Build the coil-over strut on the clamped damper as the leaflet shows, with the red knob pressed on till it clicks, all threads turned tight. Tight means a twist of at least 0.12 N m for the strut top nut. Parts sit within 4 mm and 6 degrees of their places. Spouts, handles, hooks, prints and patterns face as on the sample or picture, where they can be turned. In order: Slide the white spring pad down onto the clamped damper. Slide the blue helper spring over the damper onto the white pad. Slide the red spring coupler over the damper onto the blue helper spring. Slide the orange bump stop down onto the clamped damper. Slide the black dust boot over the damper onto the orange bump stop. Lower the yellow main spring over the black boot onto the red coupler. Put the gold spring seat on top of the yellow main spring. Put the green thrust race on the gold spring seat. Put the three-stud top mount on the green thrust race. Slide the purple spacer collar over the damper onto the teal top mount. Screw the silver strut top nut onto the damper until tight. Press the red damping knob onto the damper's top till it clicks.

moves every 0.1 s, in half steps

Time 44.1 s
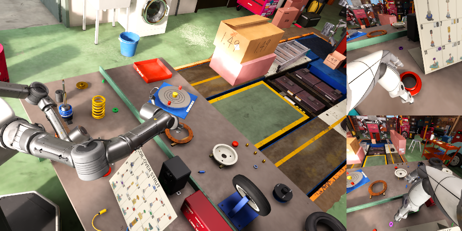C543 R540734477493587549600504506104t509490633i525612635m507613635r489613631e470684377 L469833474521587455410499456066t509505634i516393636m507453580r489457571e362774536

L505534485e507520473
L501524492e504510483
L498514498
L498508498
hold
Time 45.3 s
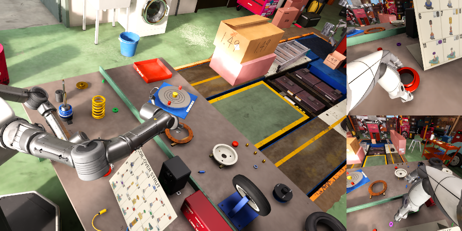C543 R540734477493587549600504506104t509490633i525612635m507613635r489613631e470684377 L469839473521587455410499456056t511499634i516401635m507453580r489457571e363777533

Lt500482501i501518501m500500497r500500497
Lt501470499i502530499
Lt501467498i502532498m500500496r500500497
Lt501467497i501532497m500500497r500500497
Lt501467497i501532497m500500497r500500497
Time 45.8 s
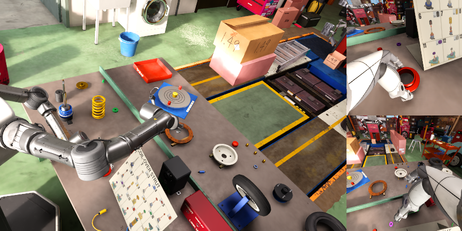C543 R540734477493587549600504506104t509490633i525612635m507613635r489613631e470684377 L469839472521587455410499456054t511497634i517402636m507453576r490457567e363777533

Lt501468497m500500497r500500497
Lt501468497m500500497r500500497
Lt501468497m500500497r500499497
L498494500t501468498m500500497r500499497
L496488500t501468498m500500497
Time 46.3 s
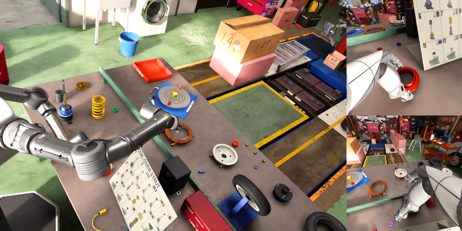C543 R540734477493587549600504506104t509490633i525612635m507613635r489613631e470684377 L470839473521587455410499456054t511497634i516402636m507453571r489456563e363777533

L493476507t501468498m500499497r500499498
L487462513500502500500t501467498
L482448522t501467498r499498499
L477434530500502500500t501467498e493450547
L472422539500504500500t501467498e486438558
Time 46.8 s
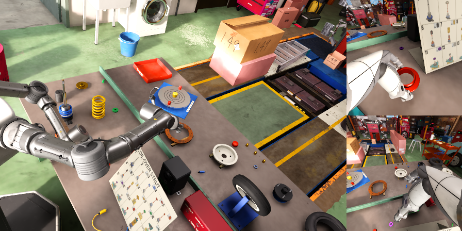C543 R540734477493587549600504506104t509490633i525612635m507613635r489613631e470684377 L467829477521587455410499457054t511497634i516403636m507452568r489454560e361771540

L466412548t500467498e480428564
L461408552500504500500t500467498e472420567
L457408554500504500500t500467497e466418566
L455410557498506500500t500467497e460416562
L454412559t500467498e454416559
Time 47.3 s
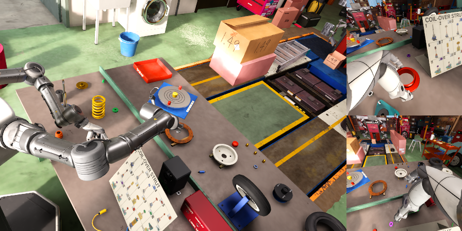C543 R540734477493587549600504506104t509490633i525612635m507613635r489613631e470684377 L457807490520587454408500460054t511497634i516403636m507452568r489453560e353752557

L452414561500504500500t500467498e451414553
L450416561500506502500t500467498
L446418564500506502500t500467497
L444418564500506500500t500467497
L442422566500506500500t500467497
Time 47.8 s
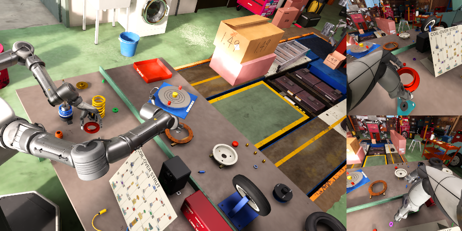C543 R540734477493587549600504506104t509490633i525612635m507613635r489613631e470684377 L446788505518587453407500463054t511497634i516403636m507452568r489453560e337731570

L442424566500506500500t500467498e428400525
L440428568500506502500t500467498
L438430568500506502500t500467498
L435434571498506500500t500467497i503532497
L433436573500506500500t500467497
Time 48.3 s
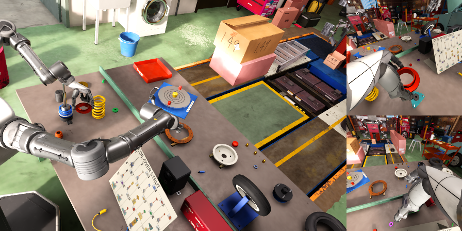C543 R540734477493587549600504506104t509490633i525612635m507613635r489613631e470684377 L430768524516587452405500468054t511498634i516403636m507452568r489453560e316707574

L431442573500506500500t499467497
L431444575500508502500t499467497
L429452577500508502500t500467497
L427456579500506500500t500467498
L423470578500506500500t500467498
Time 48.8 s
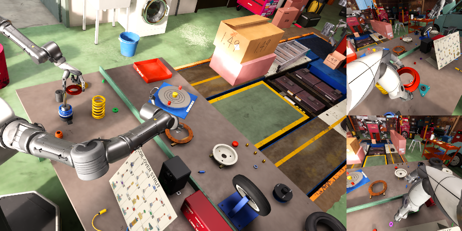C543 R540734477493587549600504506104t509490633i525612635m507613635r489613631e470684377 L412756543513586452404500474054t511497634i518403636m507452568r489453560e295690571

L423480580500508502500t500467498e426532505
L427492577500508502500t500467497i501531497e438536504
L435500571500508500500t500467497e448536503
L446508562500506500500t500467497
L457512548500504502500t500467498
